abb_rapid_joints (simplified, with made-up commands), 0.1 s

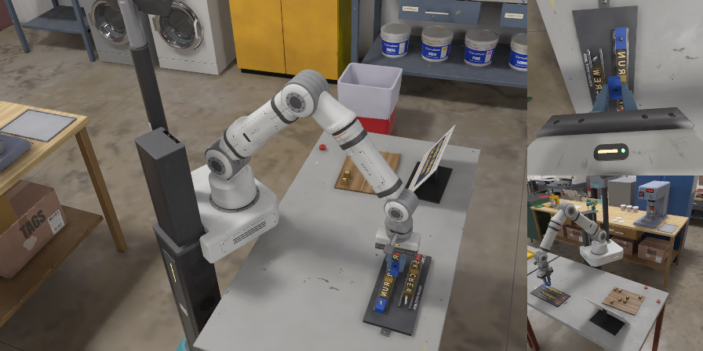R joints 71 40 100 0 40 -101, 241 -522 108, 0 0 -100, -51 86 0, 22. Torso joints 598. Base. Camera -589 -1168 1244, 44 66 -61, 79 -60 -9
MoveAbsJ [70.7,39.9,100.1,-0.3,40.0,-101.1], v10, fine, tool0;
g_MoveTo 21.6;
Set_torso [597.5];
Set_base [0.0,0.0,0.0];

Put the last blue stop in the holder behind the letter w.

MoveAbsJ [73.2,44.0,92.0,-0.3,43.8,-102.1], v400, fine, tool0;
g_MoveTo 11.6;
